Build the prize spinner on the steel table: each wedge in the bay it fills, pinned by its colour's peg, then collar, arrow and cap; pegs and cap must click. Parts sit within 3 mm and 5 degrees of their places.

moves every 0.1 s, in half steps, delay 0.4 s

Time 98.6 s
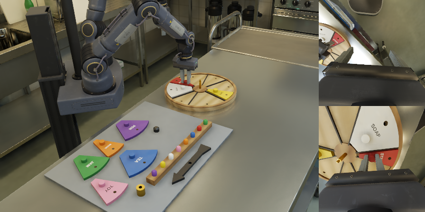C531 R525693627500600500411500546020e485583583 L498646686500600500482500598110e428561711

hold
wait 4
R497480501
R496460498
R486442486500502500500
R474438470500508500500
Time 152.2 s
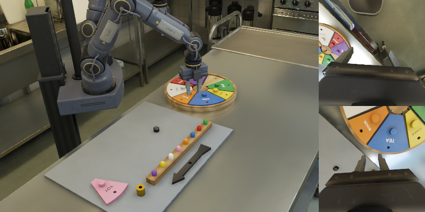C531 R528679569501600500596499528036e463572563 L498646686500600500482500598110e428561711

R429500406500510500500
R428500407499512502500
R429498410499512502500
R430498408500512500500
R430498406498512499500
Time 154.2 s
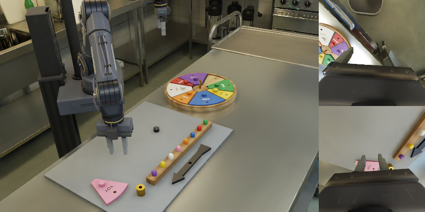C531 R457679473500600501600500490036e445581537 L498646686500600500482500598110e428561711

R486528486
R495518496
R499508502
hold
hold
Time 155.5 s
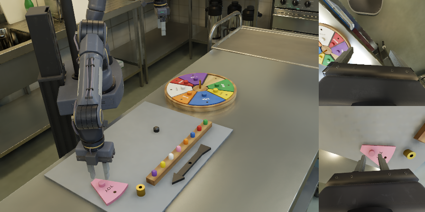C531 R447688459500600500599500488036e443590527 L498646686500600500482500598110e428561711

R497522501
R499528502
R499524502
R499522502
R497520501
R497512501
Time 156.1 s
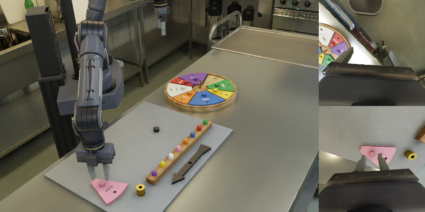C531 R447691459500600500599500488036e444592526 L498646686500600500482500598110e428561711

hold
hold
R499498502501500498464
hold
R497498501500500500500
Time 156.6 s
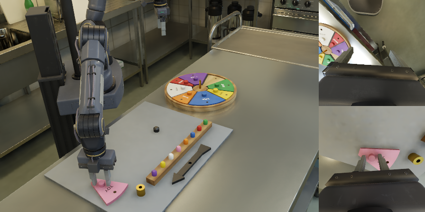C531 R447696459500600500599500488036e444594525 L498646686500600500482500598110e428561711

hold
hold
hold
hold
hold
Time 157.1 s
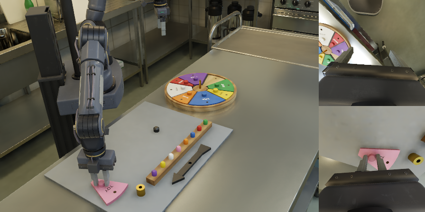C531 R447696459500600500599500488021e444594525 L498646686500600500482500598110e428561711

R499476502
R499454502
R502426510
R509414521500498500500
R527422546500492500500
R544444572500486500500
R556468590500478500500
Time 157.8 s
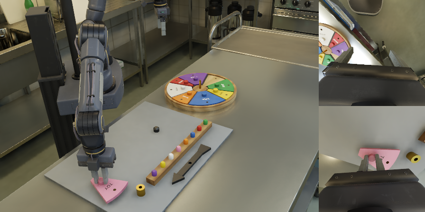C531 R447690459500600500599500488020e444590528 L498646686500600500482500598110e428561711

R561484599500474500500
R560496601502474501500
R560498601503474499500
R560498601501472498500
R563496604500472500500
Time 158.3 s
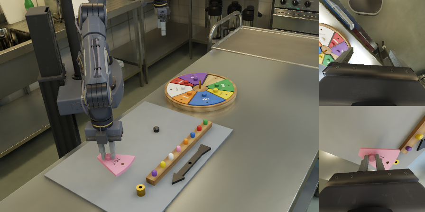C531 R457676475500600499600500499020e443575543 L498646686500600500482500598110e428561711

R560496601500474500500
R562498601500474500500
R561498599501472498500
R562498601501472498500
R559498598502474501500
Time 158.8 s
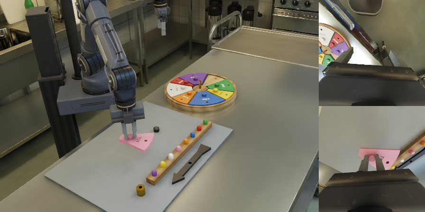C531 R473676500500600499597500523020e441567554 L498646686500600500482500598110e428561711

R562498601502474501500
R560498601500474500500
R560498601501472498500
R560498601501472498500
R561498599500474500500
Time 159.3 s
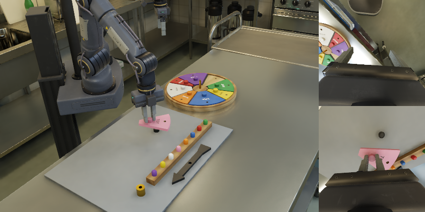C531 R489676526500600500589500546020e440565558 L498646686500600500482500598110e428561711

R561498599500474500500
R563498599501472498500
R560498601501474498500e549518501
R562498601500474500500e556520506
R559498598500474500500
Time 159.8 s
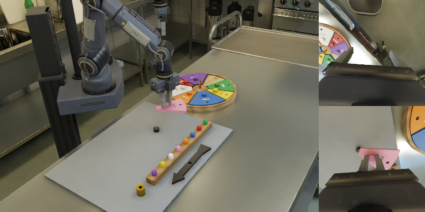C531 R505676551500600499576501565020e447566559 L498646686500600500482500598110e428561711

R562498601503472499500
R561498599501472498500
R561498599500472500500
R562498601500474500500
R562498601501474498500
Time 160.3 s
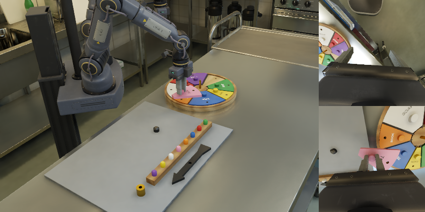C531 R521676577500600499558501582020e462571562 L498646686500600500482500598110e428561711

R561498599501474498500
R561500599501474498500
R561504599500482500500
R556510595500490500500
R550518583501494498500
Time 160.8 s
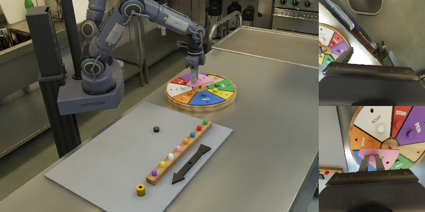C531 R537676602500600500537501593020e479579572 L498646686500600500482500598110e428561711

R540528566501494498500
R527540544e537546530
R514546523
R506538507
R499522502
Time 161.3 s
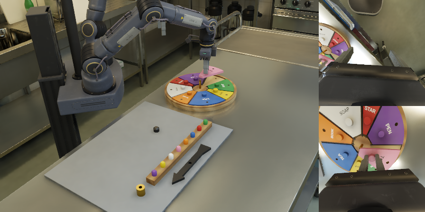C531 R552679626500600500525501597020e493591587 L498646686500600500482500598110e428561711

R496508498
hold
hold
hold
hold
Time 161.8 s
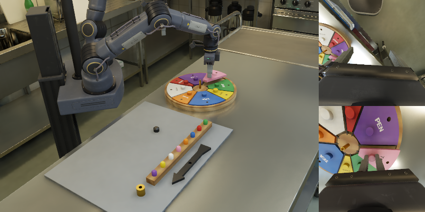C531 R555688631500600500524500597020e496596590 L498646686500600500482500598110e428561711

hold
hold
R499498497
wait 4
R497498501
hold
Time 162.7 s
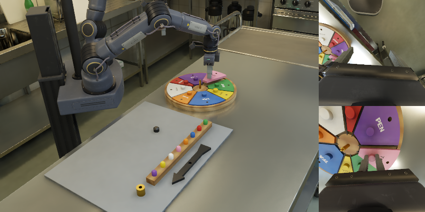C531 R555688630500600500524500597020e497596589 L498646686500600500482500598110e428561711

hold
R497504501500496500500
R497510501500492500500
R498514499
R498512499
R498510499
R498508499
R498510499
R498510499
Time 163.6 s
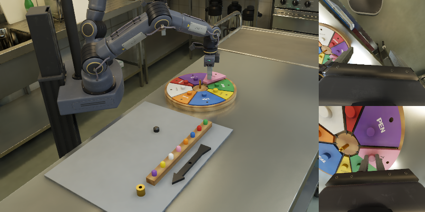C531 R555690630500600500520500598020e497597590 L498646686500600500482500598110e428561711

hold
hold
hold
hold
R497500501500500500516
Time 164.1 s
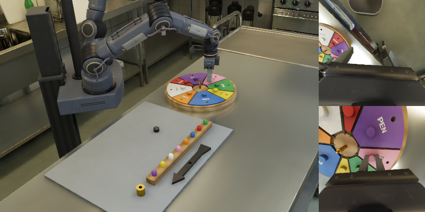C531 R555693630500600500520500598020e498598590 L498646686500600500482500598110e428561711

hold
hold
hold
hold
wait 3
R498476499
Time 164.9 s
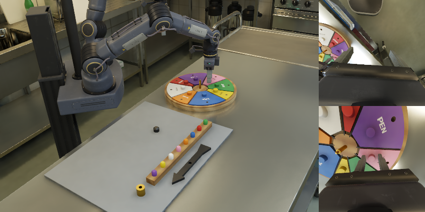C531 R555693630500600500520500598036e498598590 L498646686500600500482500598110e428561711

R498454495501500498497
R497436477501500498500
R489438452
R485450420
R481470399
R479486383
R478494381e466484430
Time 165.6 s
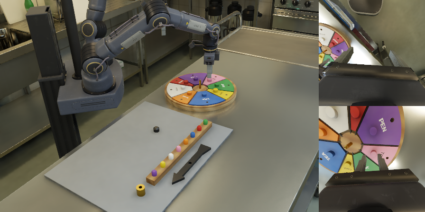C531 R554682626501600500520500598033e494592586 L498646686500600500482500598110e428561711

R480498381
R480498381
R479498383
R478500381
R478500381500498500500
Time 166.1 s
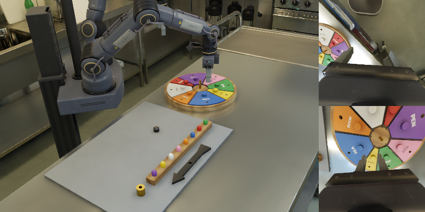C531 R550678598500600500520500598033e484586569 L498646686500600500482500598110e428561711

R480498381
R479500383
R480502386
R481508395
R482514402e489518463
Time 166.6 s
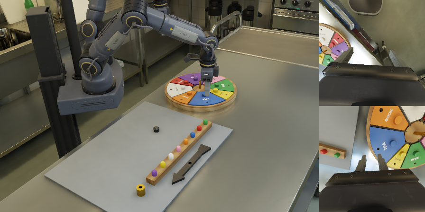C531 R545679567500600500519499598033e476583557 L498646686500600500482500598110e428561711

R487522427e496520468
R488528450
R494526474
R496518490
hold
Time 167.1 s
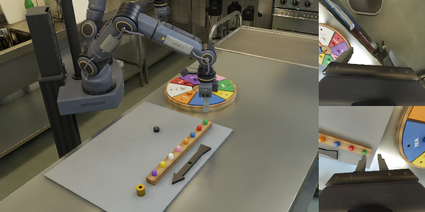C531 R541682541500600501520499598033e472586548 L498646686500600500482500598110e428561711

hold
hold
hold
hold
hold
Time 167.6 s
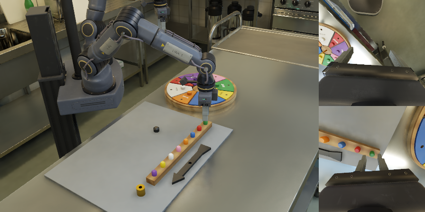C531 R540686538500600500519500598033e472588546 L498646686500600500482500598110e428561711

R498498504
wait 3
R497510501
R497524501
R497532501
R497530501
R497518501
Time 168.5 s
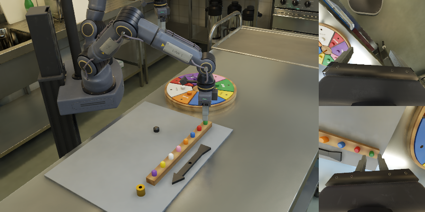C531 R540687538500600500519500598033e473589546 L498646686500600500482500598110e428561711

R497506501
hold
R497498501498500499467
hold
R499496502500500500500
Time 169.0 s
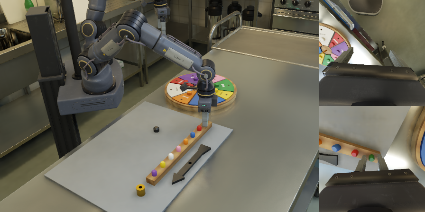C531 R540693538500600500519500598033e475591545 L498646686500600500482500598110e428561711

hold
hold
hold
hold
hold
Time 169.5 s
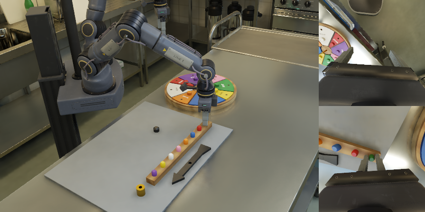C531 R540693538500600500519500598017e475591546 L498646686500600500482500598110e428561711

R497478501
R499456502
R502430512
R509420525
R522426552
R533446576
R541470595
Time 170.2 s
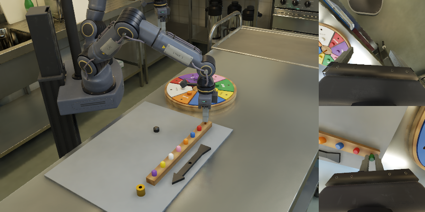C531 R541686539500600500520500598016e472588547 L498646686500600500482500598110e428561711

R543484604
R545494607e544518535
R544496603
R545498601
R545498605
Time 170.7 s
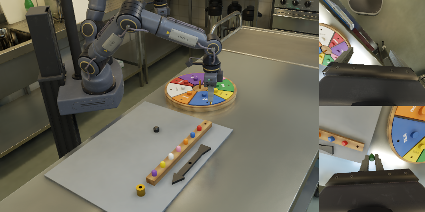C531 R549674558500600500519500598016e477585555 L498646686500600500482500598110e428561711

R544500603
R543500604
R544500603
R546500603
R544508598
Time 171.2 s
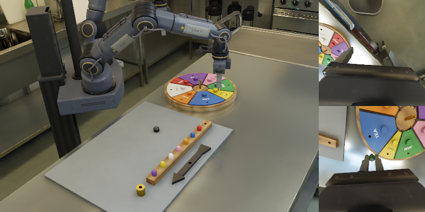C531 R561673584500600500519500598016e488591567 L498646686500600500482500598110e428561711

R540514592
R531524576
R524532557
R514544534
R507546516
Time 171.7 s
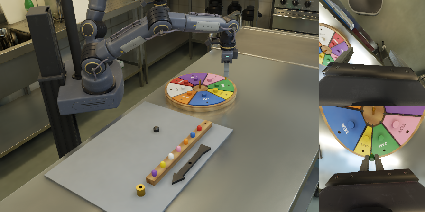C531 R573675609500600500519500598016e499602585 L498646686500600500482500598110e428561711

R500536504
R498520499
hold
hold
R497498501
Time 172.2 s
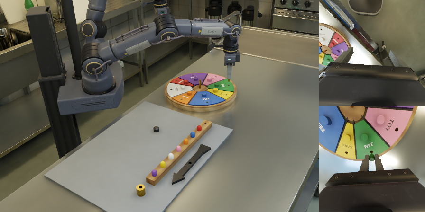C531 R577685618500600500519500598016e504611592 L498646686500600500482500598110e428561711

hold
R497500501
R498504499
R496508498
R496510498
R498510499
R498510499
